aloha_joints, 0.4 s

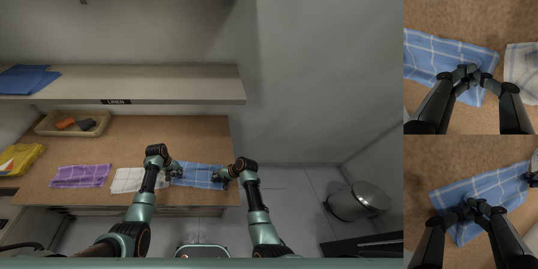R joints 3 -8 85 21 -80 -76, 466 -70 826, 14 48 -87, 24 83 50, 0, tips 0 -10 144, 12 1 147, -12 -6 142. L joints 13 -6 77 10 -89 -87, 488 127 827, 1 -28 -96, -3 96 -28, 0, tips 0 13 142, 12 3 146, -12 11 140. Torso joints 836. Base. Head 0 50. Camera 130 0 1594, 64 0 -77, 0 -100 0
[0.222, -0.112, 1.351, 0.170, -1.559, -1.517, 0.00, 0.000, 0.013, 0.142, 0.012, 0.003, 0.146, -0.012, 0.011, 0.140, 0.051, -0.146, 1.483, 0.360, -1.389, -1.332, 0.00, 0.000, -0.010, 0.144, 0.012, 0.001, 0.147, -0.012, -0.006, 0.142, 0.836, 0.000, 0.000, 0.000, 0.002, 0.871]

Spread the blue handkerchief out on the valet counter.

[0.172, -0.112, 1.409, 0.168, -1.571, -1.521, 0.00, 0.000, -0.003, 0.134, 0.012, 0.019, 0.136, -0.012, 0.018, 0.136, 0.004, -0.155, 1.531, 0.351, -1.392, -1.338, 0.00, 0.000, 0.011, 0.133, 0.012, -0.019, 0.136, -0.012, -0.014, 0.137, 0.836, 0.000, 0.000, 0.000, 0.001, 0.871]
